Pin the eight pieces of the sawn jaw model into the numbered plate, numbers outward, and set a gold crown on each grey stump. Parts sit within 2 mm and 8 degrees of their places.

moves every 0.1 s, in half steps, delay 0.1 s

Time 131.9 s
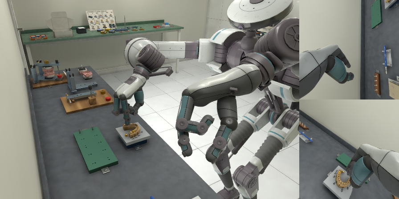C526 R480607427491597479428480433000t530554600i526560654m509555593e480577570 L521564334475571434596509473010t521464653i523420655m509445593e666561346

R501514498
R501514498
R500514500
R500512500
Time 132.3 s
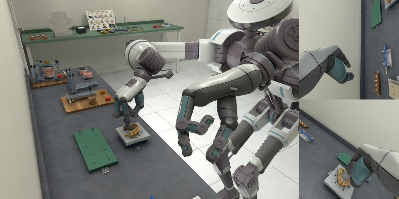C526 R480610427491597479428480433000t530555600i526561654m509555593e480578570 L521564334475571434596509473010t521464653i523420655m509445593e666561346

R500512500
R500512500e500500500
R500512500
R500510500
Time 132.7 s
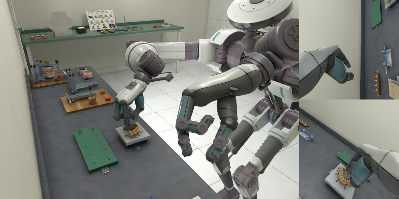C526 R480613427491597479428479433000t530555600i526561654m509555593e481579570 L521564334475571434596509473010t521464653i523420655m509445593e666561346

R502512501
R502514501
R500514500
R498512499
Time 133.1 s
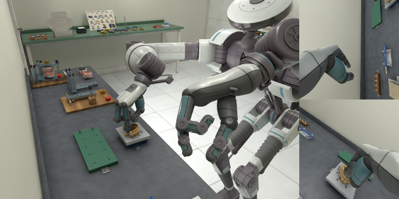C526 R481615427491597479428480433000t530555600i526561654m509555593e481580570 L521564334475571434596509473010t521464653i523420655m509445593e666561346

R498510499
R498506499
R497504498
R497500498
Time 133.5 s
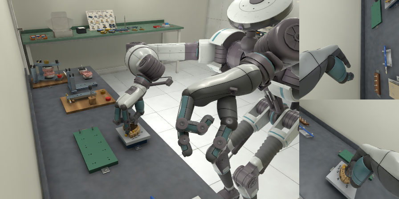C526 R480616427491597479428480433000t530555600i526561654m509555593e481582570 L521564334475571434596509473010t521464653i523420655m509445593e666561346

R495500496
R495500496
R495500496
R495500496
